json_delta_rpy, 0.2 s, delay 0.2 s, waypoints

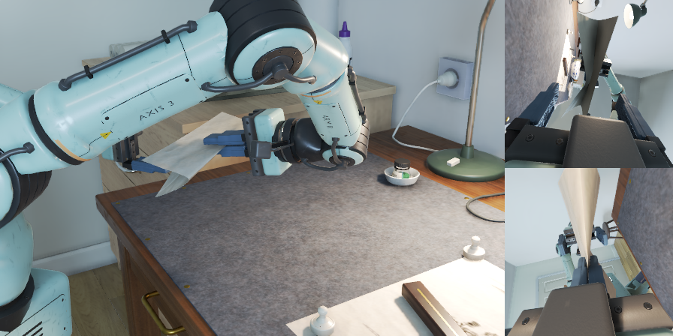R 310 -295 151, 19 97 -17, -2 -17 -99, 6. L 331 -192 145, -20 -98 0, 0 0 100, 94. Camera -534 -608 464, 89 26 -37, 27 -96 -3

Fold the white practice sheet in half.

{"right": {"position": {"x": 0.4, "y": 0.2, "z": 1.5}, "rotation": {"roll": 1.8, "pitch": 0.4, "yaw": -0.9}}, "left": {"position": {"x": -0.2, "y": 0.2, "z": 0.0}, "rotation": {"roll": 0.1, "pitch": 0.1, "yaw": 0.0}}}
